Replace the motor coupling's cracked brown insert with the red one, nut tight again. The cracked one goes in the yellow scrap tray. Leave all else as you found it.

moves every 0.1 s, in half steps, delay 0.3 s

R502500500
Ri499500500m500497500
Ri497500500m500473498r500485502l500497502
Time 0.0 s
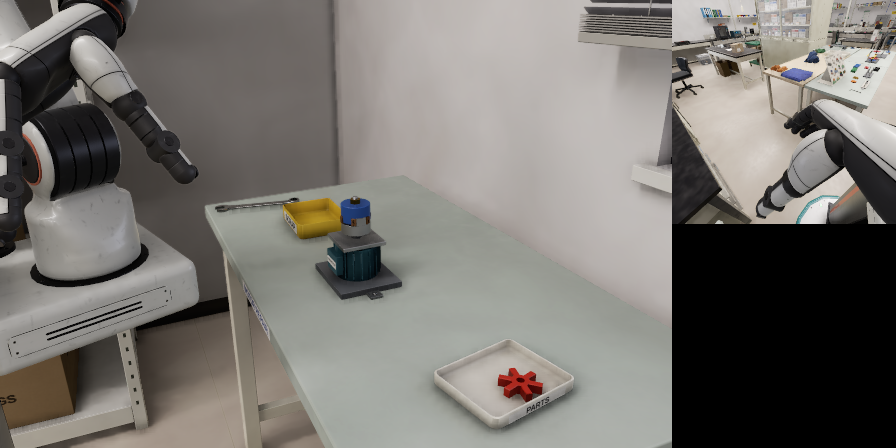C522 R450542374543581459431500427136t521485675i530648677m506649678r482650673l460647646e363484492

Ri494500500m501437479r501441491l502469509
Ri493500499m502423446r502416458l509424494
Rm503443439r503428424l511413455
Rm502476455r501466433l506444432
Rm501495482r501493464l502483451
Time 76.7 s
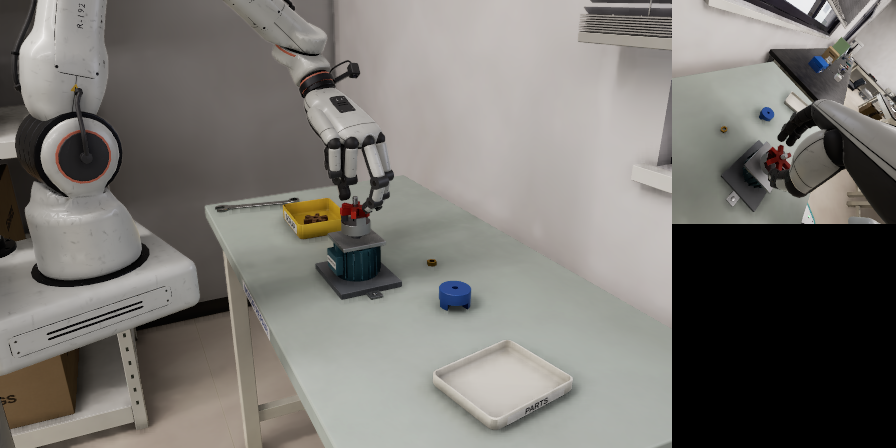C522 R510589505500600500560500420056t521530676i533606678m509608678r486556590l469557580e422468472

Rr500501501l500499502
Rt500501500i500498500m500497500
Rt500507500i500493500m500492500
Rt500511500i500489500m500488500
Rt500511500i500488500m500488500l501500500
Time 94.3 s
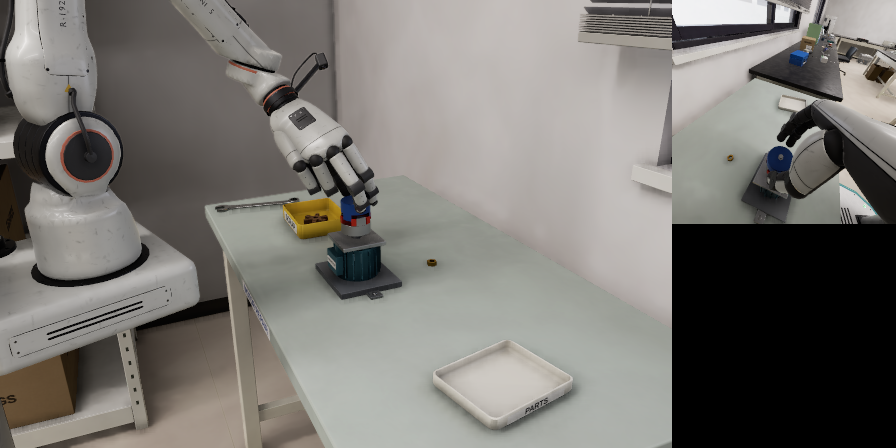C522 R509588503539591516540499409061t522525677i534607678m509608678r486558587l469556578e413465465

hold
Rr500500502l501499501
Rr500499502l501499501
R500500498t500503500i500497500m500498500l501499501
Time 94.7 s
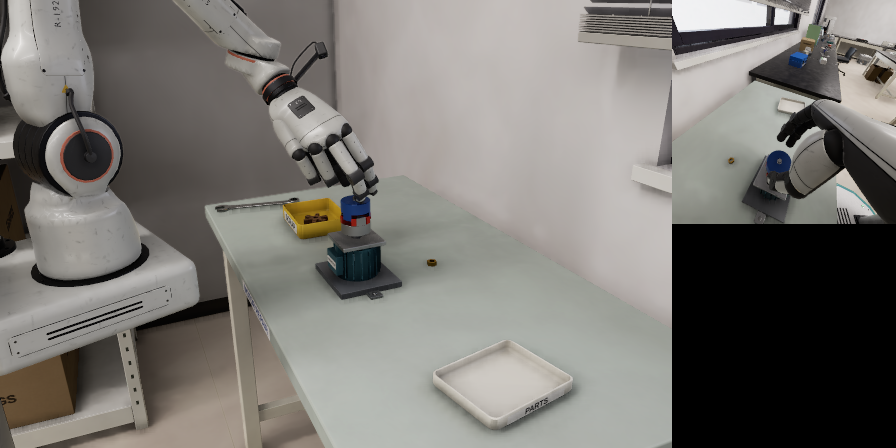C522 R509584503539591516540499409060t522526677i534607678m509607678r486558592l469557583e410465463

Rt500509500i500491500m500492500
Rt500512500i500488500m500489500
Rt500512500i500487500m500489500
Rt500511500i499489500m500489500
Rt500504500i499494500m500496500
Rt500504500i500496500m500495500
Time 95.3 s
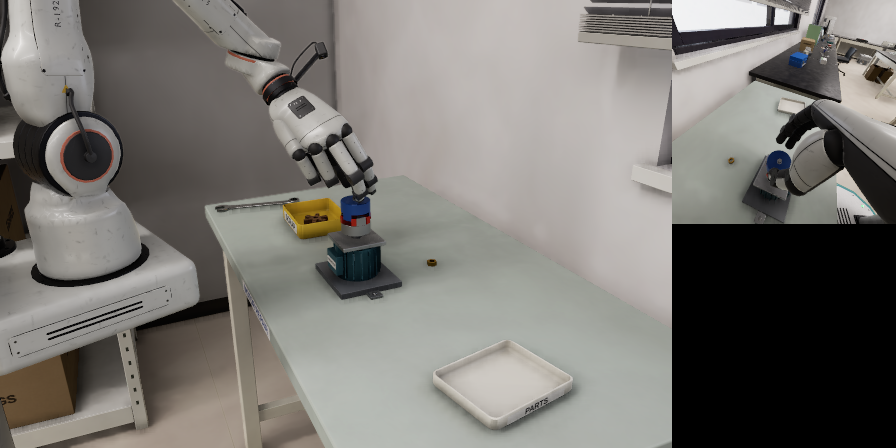C522 R509584503539591516540499409045t522533677i534599678m509600678r486557594l470555584e410465463

Rt500500499m501500500
Rt500507498i500496499m500496499r500501498l500500499
Rt499502500i500500499m500498500r500501500l500500501
Rt500503499i499498499r500500499l501500500
Rt501509498i499496499m500496499r500500497l501501497
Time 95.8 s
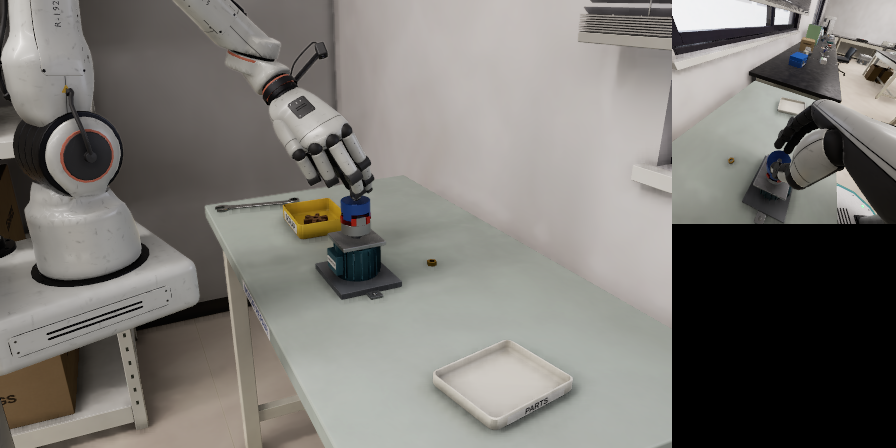C522 R509584503539591516540499409025t522543676i534588678m509590678r486557594l470555584e410465463

R500500500498500500500t500499501i500501501m500499501r500500501l501500500
R502498500496500509500t500502500i500501500m500498499r500500499l500500499
R504498501491500518500t499494502i501504501m500502501r500500502l500500502
R507498503487502525500r500500501l500500501
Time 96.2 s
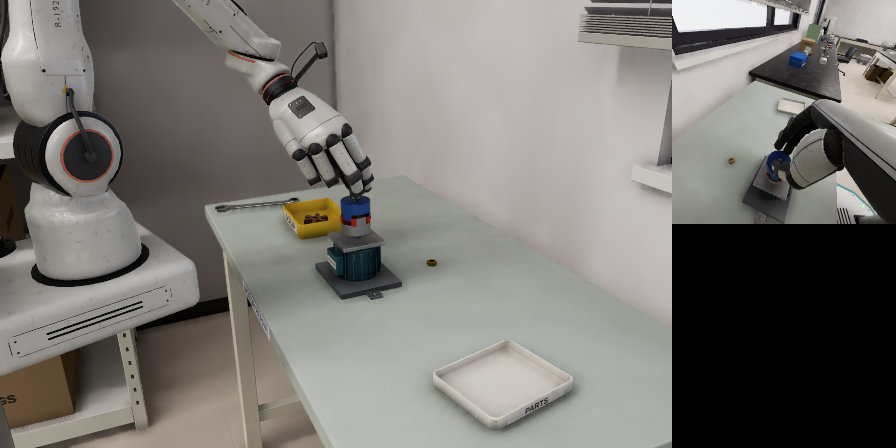C522 R509584503539591516540499409014t522550675i533584677m509586677r486557592l470556583e410465463

R507498505485502527500
R507498505485500529500
R507498505485500529500
R507500505487502525500
